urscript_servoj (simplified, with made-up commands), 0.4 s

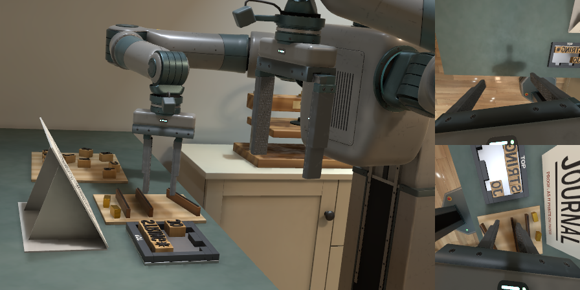R joints 90 29 -93 119 -92 87 29, 497 -79 72, 0 0 -100, 88 -48 0, 46. L joints 111 66 -91 106 -76 105 -138, 528 423 261, 0 0 -100, 0 -100 0, 128. Torso joints 677. Base. Camera 1073 1214 467, -47 -86 -20, -88 46 9
right: servoj([1.5681, 0.5023, -1.6256, 2.0809, -1.6088, 1.5191, 0.5086])
right: rq_move(163)
left: servoj([1.9409, 1.1458, -1.5849, 1.8549, -1.3295, 1.8305, -2.4007])
left: rq_move(0)
set_torso([0.677])
set_base([0.000, 0.000, 0.0000])

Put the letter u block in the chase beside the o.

right: servoj([1.5788, 0.9038, -1.6358, 2.2124, -1.6032, 1.5265, 0.6886])
left: servoj([1.9366, 1.1483, -1.5871, 1.8565, -1.3333, 1.8258, -2.4027])
set_torso([0.680])
set_base([0.000, 0.000, -0.0004])
